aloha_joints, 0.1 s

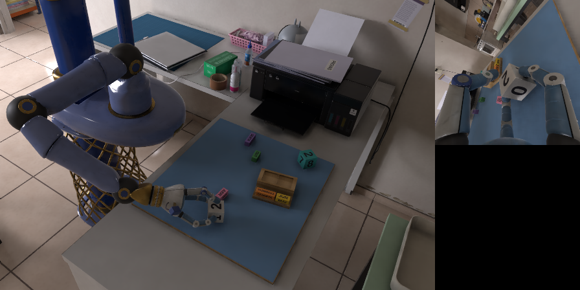R joints 105 90 56 114 35 22 33, 492 -191 64, 86 45 -23, -19 -14 -97, 44, tips 0 -26 145, 29 14 146, -29 13 146. Torso joints 506. Base. Camera 777 -775 872, -33 68 -66, 88 47 4
[1.833, 1.567, 0.974, 1.992, 0.606, 0.383, 0.568, 0.31, 0.000, -0.026, 0.145, 0.029, 0.014, 0.146, -0.029, 0.013, 0.146, 0.506, 0.000, 0.000, 0.000]

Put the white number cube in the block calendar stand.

[1.812, 1.519, 1.006, 2.026, 0.547, 0.327, 0.488, 0.21, 0.000, -0.026, 0.145, 0.023, 0.013, 0.145, -0.021, 0.012, 0.145, 0.506, 0.000, 0.000, 0.000]
